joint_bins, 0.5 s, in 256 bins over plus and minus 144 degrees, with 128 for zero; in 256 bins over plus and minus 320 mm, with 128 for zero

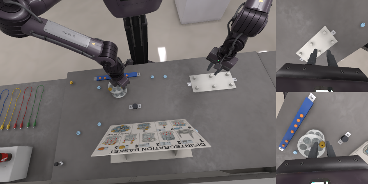R joints 102 33 -128 115 -57 -3 -142, 393 -141 101, 0 0 -100, 77 64 0, 25. L joints 111 67 -127 111 -71 1 -99, 421 337 157, 0 0 -100, -77 -64 0, 30. Torso joints 815. Base. Camera 746 -42 790, -40 -2 -92, 14 99 -9

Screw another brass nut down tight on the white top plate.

129 127 127 128 129 129 118 32 128 128 128 128 128 128 128 69 128 128 128 128
